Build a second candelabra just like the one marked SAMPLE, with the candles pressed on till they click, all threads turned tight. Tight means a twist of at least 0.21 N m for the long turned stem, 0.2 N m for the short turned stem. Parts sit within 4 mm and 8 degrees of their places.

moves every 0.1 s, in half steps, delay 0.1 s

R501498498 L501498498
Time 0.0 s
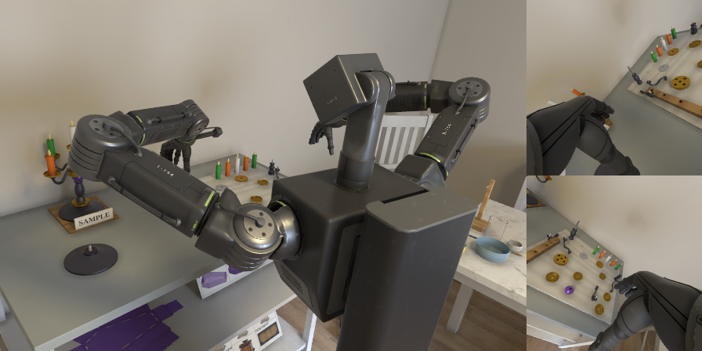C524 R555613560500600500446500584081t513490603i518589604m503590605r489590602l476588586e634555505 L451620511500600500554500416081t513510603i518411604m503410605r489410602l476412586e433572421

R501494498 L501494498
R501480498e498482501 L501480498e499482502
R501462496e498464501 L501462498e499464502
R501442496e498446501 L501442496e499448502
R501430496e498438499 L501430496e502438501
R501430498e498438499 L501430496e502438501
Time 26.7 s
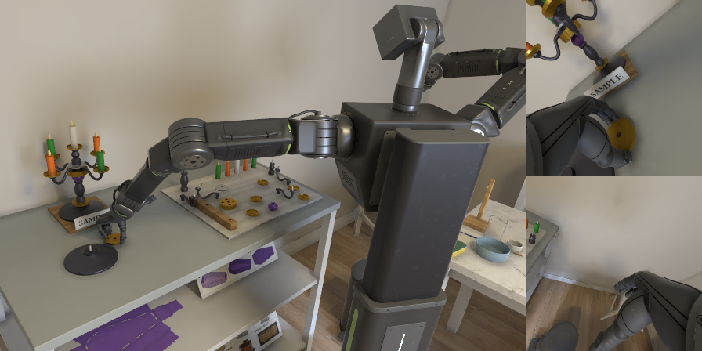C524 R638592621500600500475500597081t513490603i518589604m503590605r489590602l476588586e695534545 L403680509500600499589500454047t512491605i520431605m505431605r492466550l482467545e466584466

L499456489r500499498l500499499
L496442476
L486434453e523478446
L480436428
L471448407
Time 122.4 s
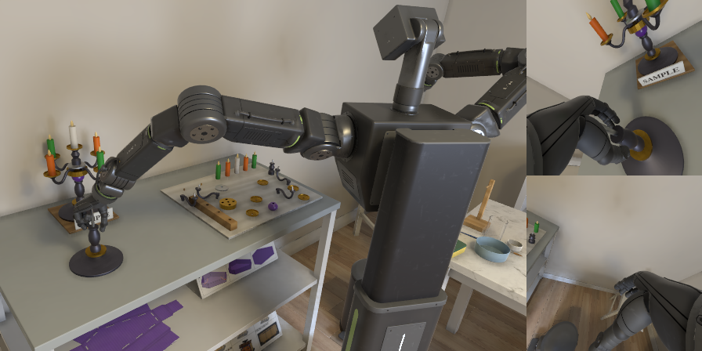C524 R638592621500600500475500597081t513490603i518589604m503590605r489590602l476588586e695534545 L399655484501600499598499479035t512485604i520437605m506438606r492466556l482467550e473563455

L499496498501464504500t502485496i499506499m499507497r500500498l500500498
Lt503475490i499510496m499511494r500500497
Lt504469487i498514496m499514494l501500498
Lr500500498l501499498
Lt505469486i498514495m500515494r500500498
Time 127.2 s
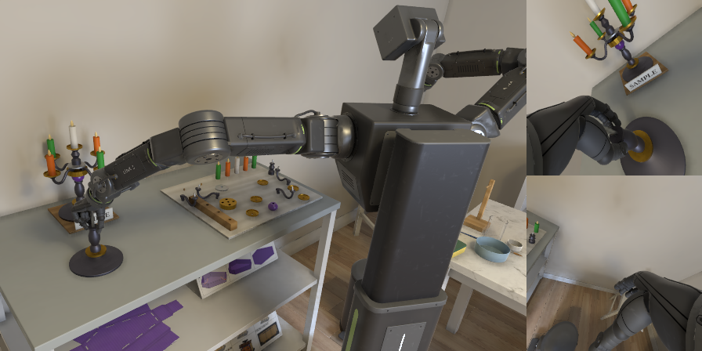C524 R638592621500600500475500597081t513490603i518589604m503590605r489590602l476588586e695534544 L399655484500600500588500452026t513481603i520443604m505442604r491464548l481465543e476573447

L504464501t500503501i500496501m500497501r501503504l501501504
L509446511500504500500t500504501i500494501m500495501r501502504
L521424529500510500500m500495501r500501504l500500502
L544420551500514500500i500495500
L571428575500516500500l500500501
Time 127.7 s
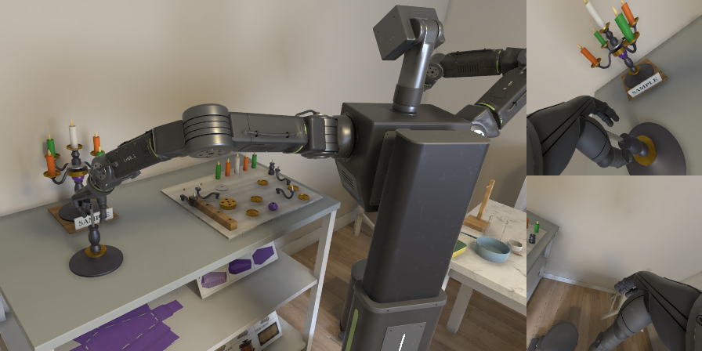C524 R638592621500600500475500597081t513490603i518589604m503590605r489590602l476588586e695534544 L400646487500600500587500450047t512491605i520431606m505431605r492466554l482467548e478568445

L594452590500518500500r500500501l500500501
L608474600502520501500l500500501
L617494604502522499500l500500501
L621508605502524499500l501500501
L624518602501524496500
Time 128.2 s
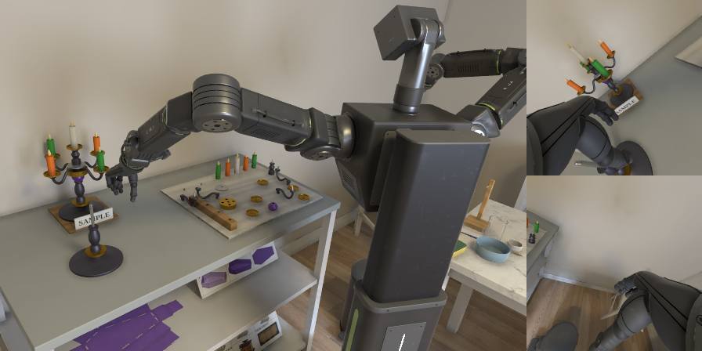C524 R638592621500600500475500597081t513490603i518589604m503590605r489590602l476588586e695534544 L418639504499600500580501440049t512491605i520430605m505430606r492466555l482467549e482555446

L624524600501524498500
L625528598502526499500
L623530596502526501500
L621534595502526499500
L622536593502526499500
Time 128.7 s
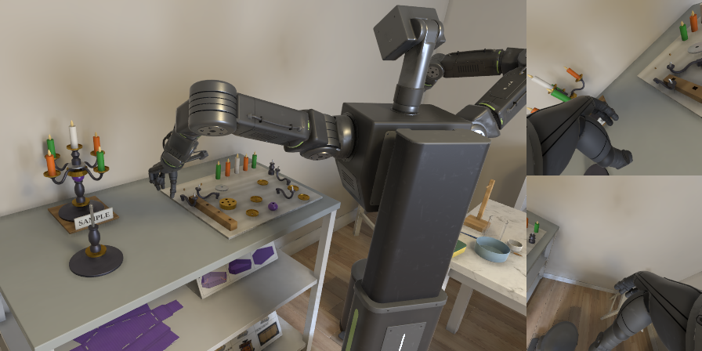C524 R638592621500600500475500597081t513490603i518589604m503590605r489590602l476588586e695534544 L442644523500600500569500427049t512491605i520430605m505430606r492466555l482467549e480557447

L622536591502526501500
L623538589500526500500
L623538587500526500500
L624540585501526498500
L626542584502526499500
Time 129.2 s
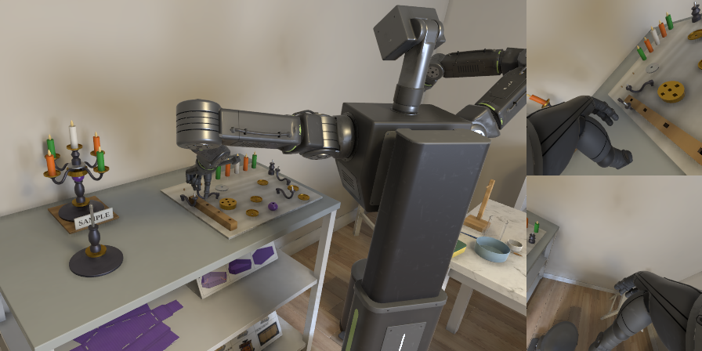C524 R638592621500600500475500597081t513490603i518589604m503590605r489590602l476588586e695534544 L465651541500600500555500417049t512491605i520430605m505430606r492466555l482467549e472569455

L627542582502524499500
L627542580502524501500
L630542577500524500500
L631540575500524500500
L634540571500522500500e495586627
